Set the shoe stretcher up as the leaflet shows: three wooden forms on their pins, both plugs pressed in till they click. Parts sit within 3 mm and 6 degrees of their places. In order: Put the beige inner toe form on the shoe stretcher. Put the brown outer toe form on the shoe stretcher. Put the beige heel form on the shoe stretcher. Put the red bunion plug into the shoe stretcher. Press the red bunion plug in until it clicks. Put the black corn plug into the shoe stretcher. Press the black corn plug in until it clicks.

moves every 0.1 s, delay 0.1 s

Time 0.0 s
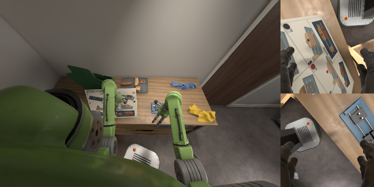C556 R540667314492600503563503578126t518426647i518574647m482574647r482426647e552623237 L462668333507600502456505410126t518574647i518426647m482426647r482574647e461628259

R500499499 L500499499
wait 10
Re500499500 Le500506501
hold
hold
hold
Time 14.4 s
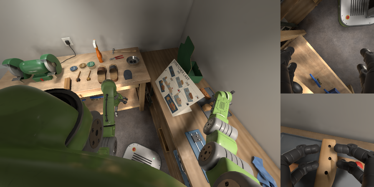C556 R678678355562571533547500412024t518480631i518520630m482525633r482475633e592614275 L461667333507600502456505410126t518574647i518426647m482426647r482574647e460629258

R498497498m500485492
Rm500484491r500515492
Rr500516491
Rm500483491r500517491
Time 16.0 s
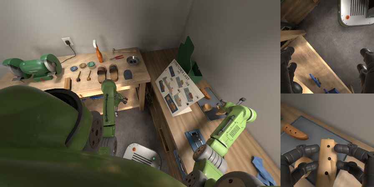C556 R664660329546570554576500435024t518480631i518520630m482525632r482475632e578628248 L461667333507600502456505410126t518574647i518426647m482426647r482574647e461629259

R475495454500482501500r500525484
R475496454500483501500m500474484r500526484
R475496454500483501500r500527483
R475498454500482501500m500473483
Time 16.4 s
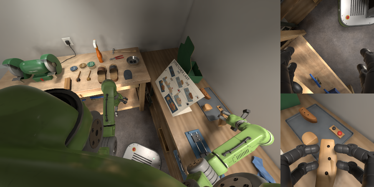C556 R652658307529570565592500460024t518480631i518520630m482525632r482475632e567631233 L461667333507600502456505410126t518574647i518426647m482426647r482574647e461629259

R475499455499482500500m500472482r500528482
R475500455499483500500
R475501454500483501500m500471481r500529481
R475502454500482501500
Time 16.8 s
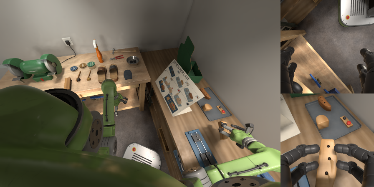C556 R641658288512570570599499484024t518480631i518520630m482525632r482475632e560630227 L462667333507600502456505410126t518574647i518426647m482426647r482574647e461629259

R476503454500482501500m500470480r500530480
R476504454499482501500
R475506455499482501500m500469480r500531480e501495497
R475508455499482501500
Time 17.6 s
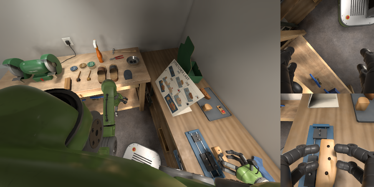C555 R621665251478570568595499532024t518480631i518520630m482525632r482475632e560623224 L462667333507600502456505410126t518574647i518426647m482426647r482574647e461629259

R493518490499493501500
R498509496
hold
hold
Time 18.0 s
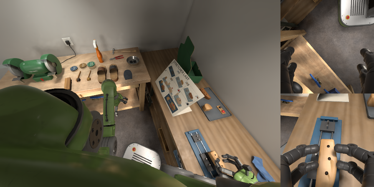C555 R619670249473570566592500538024t518480631i518520630m482525632r482475632e561624224 L461667333507600502456505410126t518574647i518426647m482426647r482574647e460629259

hold
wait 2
R499500500
hold
hold
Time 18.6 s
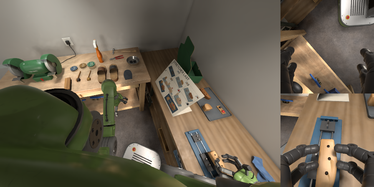C555 R619670249473571566592500538024t518480631i518520630m482525632r482475632e561624224 L461667333507600502456505410126t518574647i518426647m482426647r482574647e461629259

hold
R500501500500502500500
R501502501500504500500
R502503501500506500500
R501504500
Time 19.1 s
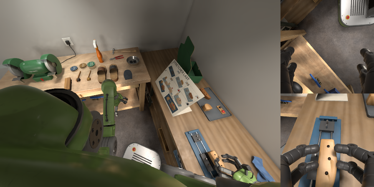C555 R620671249476571567594500534024t518480631i518520630m482525632r482475632e560626224 L462667333507600502456505410126t518574647i518426647m482426647r482574647e461629259

R500505500
R500504500
R500504499
R499504499
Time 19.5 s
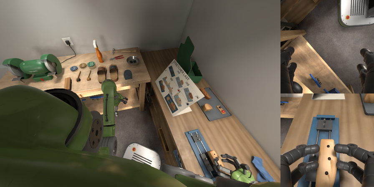C555 R620673249477570567595500532024t518480631i518520630m482525632r482475632e559627224 L462667333507600502456505410126t518574647i518426647m482426647r482574647e461629259

R500504500
R500504500
R500504500
R499504499
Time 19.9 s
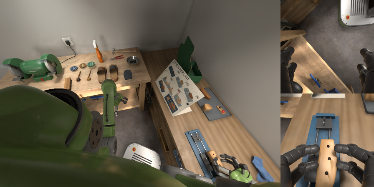C555 R620675250477570567595500532024t518480631i518520630m482525632r482475632e560629224 L462667333507600502456505410126t518574647i518426647m482426647r482574647e461629259

R499504500
R500504500
R500504500
hold
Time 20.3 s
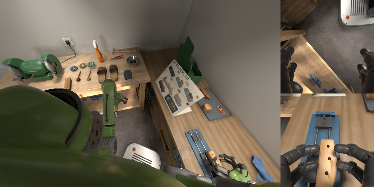C555 R620677250477570567595500532024t518480631i518520630m482525632r482475632e560629224 L462667333507600502456505410126t518574647i518426647m482426647r482574647e461629259

R499501499
hold
hold
R500500500
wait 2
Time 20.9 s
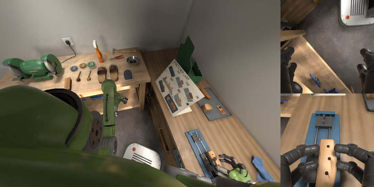C555 R620677250477571567595500532024t518480631i518520630m482525632r482475632e560630224 L462667333507600502456505410126t518574647i518426647m482426647r482574647e461629259

hold
R500500500500500500500
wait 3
Rt500496500i500505500m500473481r500527481
Rt500490500i500510500m500478483r500522483
Rt500487503i500514503m500482489r500519489
Rm500483491r500517491
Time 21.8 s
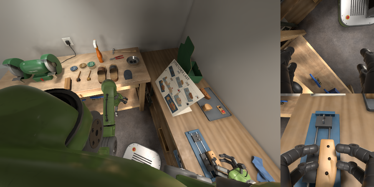C555 R620677250477571567595501532037t518473631i518526631m482525631r482475630e560630224 L462667333507600502456505410126t518574647i518426647m482426647r482574647e461629259

Ri500506503m500484493r500516493
Rm500486494r500514494
Rm500488495r500513496
Rm500489496r500511496
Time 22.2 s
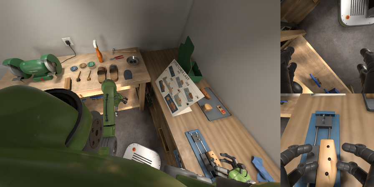C555 R620677250477571567595500532053t518466634i518535634m482525631r482475631e560630224 L462667333507600502456505410126t518574647i518426647m482426647r482574647e461629259

Rm500491497r500510497
Rm500493498r500508498
Rm500495499r500506499
Rm500497499r500504499
Rm500498500r500503500
Rm500500501r500501501
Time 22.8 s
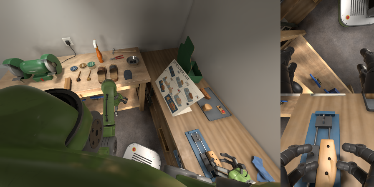C555 R620677250477571567595500532053t518466634i518535634m482525631r482475631e560630224 L462667333507600502456505410126t518574647i518426647m482426647r482574647e461629259

Rm500502501r500499501
Rm500504501r500497501
Rm500507501r500494501
Rm500508501r500492501
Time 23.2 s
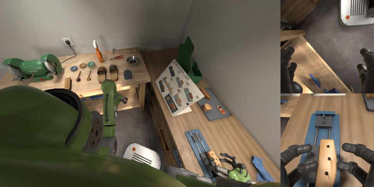C555 R620677250477571567595500532053t518466634i518535634m482528633r482472633e560630224 L462667333507600502456505410126t518574647i518426647m482426647r482574647e461629259

Rm500506501
Rr500496501
hold
hold
R499487499t500502498i500499500m500499500
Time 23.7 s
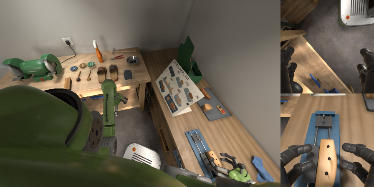C555 R620677250477571567595500532053t518466634i518535634m482534634r482466634e560630224 L462667333507600502456505410126t518574647i518426647m482426647r482574647e461629259

R502475500500501500500t500505497i500493498m500494498r500506498
R516473507501505500500t500502497i500498497m500498497r500502497
R531478513501508500500t500503500i500495499m500495499r500505499e518487498 Le500501500
R542485517500510500500t500507498i500488496m500488496r500512496
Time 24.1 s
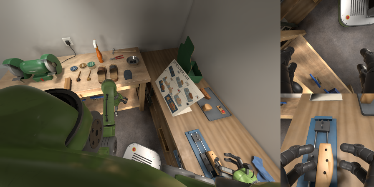C555 R625668252480570568596500527045t518469631i518531632m482530631r482469632e564624224 L462667333507600502456505410126t518574647i518426647m482426647r482574647e461629259

R547491518500511500500t500499500i500501499m500502499r500499499
R548496519501511499500t500496500r500495499
R548497519501512499500
R547499519500512499500
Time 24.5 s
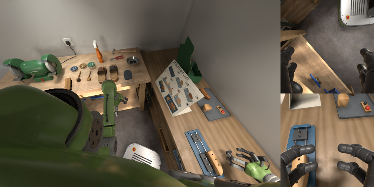C555 R645666260490570571599501513044t518469631i518530631m482530630r482470631e576625224 L461668333507600502456505410126t518574647i518426647m482426647r482574647e460630259

R547501518500512499500
R548502518500512498500 L499500500
R547504519500512498500
R545506518500511499500
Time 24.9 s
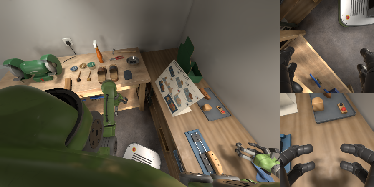C555 R667666269502570572600501497047t518468631i518531631m482532630r482468631e590624225 L461668334507600502456505410126t518574647i518426647m482426647r482574647e461630259

R542507516500511499500
R535508513500510498500
R526508510500508498500
R513505505
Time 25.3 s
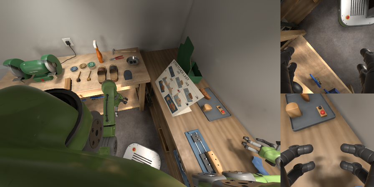C556 R683670276511570571599501483047t518468631i518531631m482532630r482468631e600621228 L461668334507600502456505410126t518574647i518426647m482426647r482574647e460630259

R503501501
hold
hold
hold
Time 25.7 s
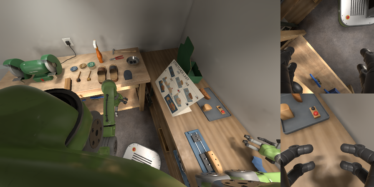C556 R686671277514570571598500481047t518468631i518531631m482532630r482468631e600621228 L461668333507600502456505410126t518574647i518426647m482426647r482574647e460630259

hold
B502501504
B509502517
B519505534
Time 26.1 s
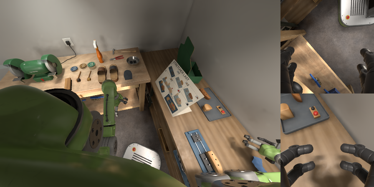C555 R686671277514569571598500481047t518468631i518531631m482532630r482468631e600621231 L461668334507600502456505410126t518574647i518426647m482426647r482574647e460630261

B528508549
B534511559
B537512565
B537511564
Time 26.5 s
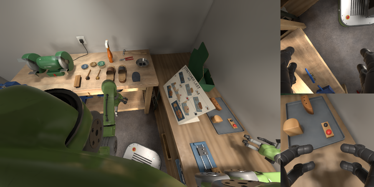C555 R686671278514569571598500481047t518468631i518531631m482532630r482468631e600622230 L461668334507600503456505410126t518574647i518426647m482426647r482574647e460630261

B533509558
B525508546
B516505530
B507502513
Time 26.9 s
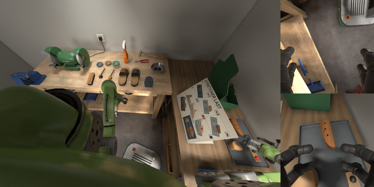C556 R686671276514570570598500481047t518468631i518531631m482532630r482468631e600621226 L461668332507600502456505410126t518574647i518426647m482426647r482574647e460630257

hold
hold
hold
hold
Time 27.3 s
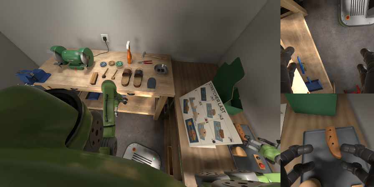C555 R686671277514569571598500481047t518468631i518531631m482532630r482468631e600621229 L461668334507600503456506410126t518574647i518426647m482426647r482574647e460630260

hold
hold
hold
hold
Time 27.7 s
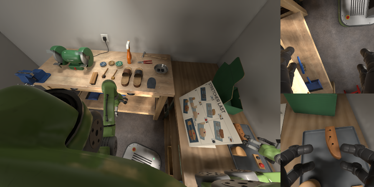C556 R686671277514570570598500481047t518468631i518531631m482532630r482468631e600621228 L461668333507600502456505410126t518574647i518426647m482426647r482574647e460630259

R504499510
R508501522
R512504531
R513507533
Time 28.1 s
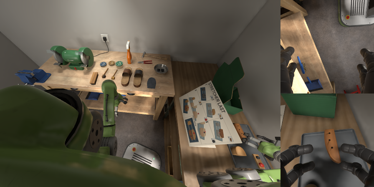C555 R688671282514569571598500481047t518468631i518531631m482532630r482468631e603620231 L461668334507600502456505410126t518574647i518426647m482426647r482574647e460630260

R511509529
R508510521
R503506511
hold
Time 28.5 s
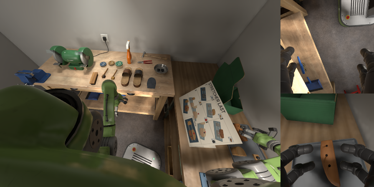C556 R693676294513570571598500481047t518468631i518531631m482532630r482468631e610616236 L461668333507600502456505410126t518574647i518426647m482426647r482574647e460630259

hold
hold
hold
hold
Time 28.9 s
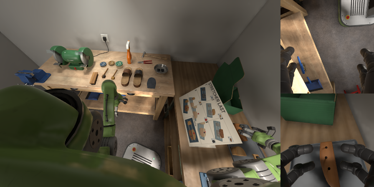C556 R693676295514570570598500481047t518468631i518531631m482532630r482468631e610616236 L461668333507600502456505410126t518574647i518426647m482426647r482574647e460630259

R501503505
R502508509
R501512507
R500515502500501500500
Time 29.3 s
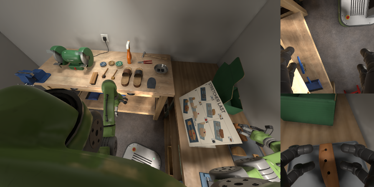C556 R694680298514570570598500481047t518468631i518531631m482532630r482468631e612615238 L461668333507600502456505410126t518574647i518426647m482426647r482574647e460630259

R499513500
R498510499
R499504499
R499500499
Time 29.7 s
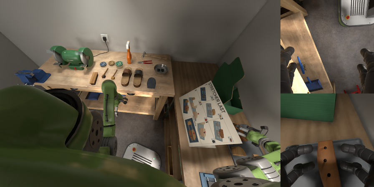C556 R694685298514570570598500480047t518468631i518531631m482532630r482468631e614615238 L461668333507600502456505410126t518574647i518426647m482426647r482574647e460630259

hold
Rt500502500i500497500m500497500r500503500
Rt500508500i500491500m500492500r500508500
Rt500511500i500489500m500488500r500512500
Rt500505500i500495500m500495500r500505500
Rt500502500i500495500r500500499
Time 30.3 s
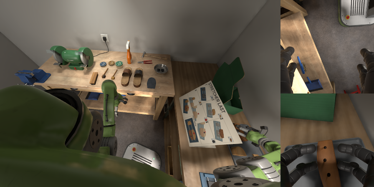C556 R694685298514570570598500480033t518475631i518524631m482525630r482475631e614615238 L461668333507600502456505410126t518574647i518426647m482426647r482574647e460630259

Rm500500499r500500499
Rt500502500i500498500
Rt500503500
Rt500503498i500492496m500491497r500508497
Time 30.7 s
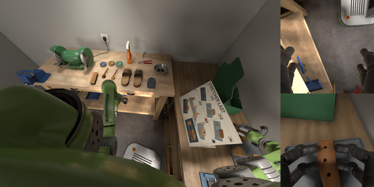C556 R694685298514570570598500480026t518478631i518520631m482525630r482475630e614615238 L461668333507600502456505410126t518574647i518426647m482426647r482574647e460630259

Rt500510494i500481490m500480491r500519491
Rt500515490i500474482m500471483r500529483
Rt500512493i500481488
Rt500503499i500496499m500475486r500526486
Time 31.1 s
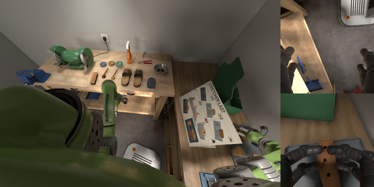C556 R694685298514570570598500480000t518489624i518502621m482525630r482475630e614615238 L461668333507600502456505410126t518574647i518426647m482426647r482574647e460630259

R499497499t500491506i500518510m500494500r500507500
R499494499t500491506m500493500r500508500
R499490500
R498487500m500492498r500509498
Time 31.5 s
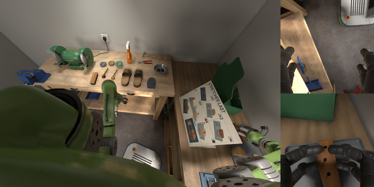C556 R694684297514570570598500480015t518483629i518513629m482525632r482475632e613615238 L461668333507600502456505410126t518574647i518426647m482426647r482574647e460630259

R498486500m500491497r500510496
R499487499m500490496r500511496
R499491499m500489496r500511495
R499496499m500488495r500512495
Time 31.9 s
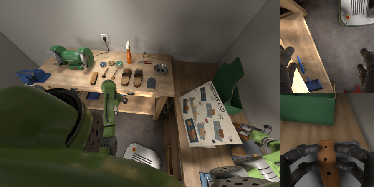C556 R694679297515570570598500480024t518480631i518520631m482525633r482476633e612615238 L461668333507600502456505410126t518574647i518426647m482426647r482574647e460630259

Rm500487495r500513494
Rm500486494
Rm500485493r500514493
Rm500484493r500515492
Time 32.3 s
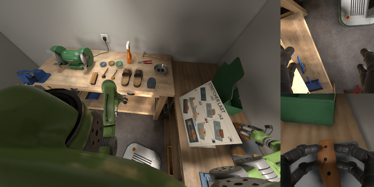C556 R694679297514570570598500480024t518480631i518520631m482525633r482476633e612615238 L461668333507600502456505410126t518574647i518426647m482426647r482574647e460630259

R498498500m500484492r500516491
R498497500m500483492
Rm500482491r500517490
Rm500481490r500518490
